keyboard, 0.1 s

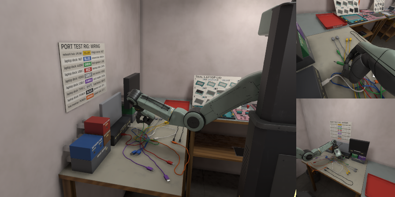R -33 490 1158, -30 89 34, 90 14 41, 0, tips 22 47 128, 25 66 130, 8 54 76, -13 51 67. Base. Camera 545, 0 27 96, 100 -1 0

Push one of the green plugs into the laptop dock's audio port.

> a5 r1 s17 q6
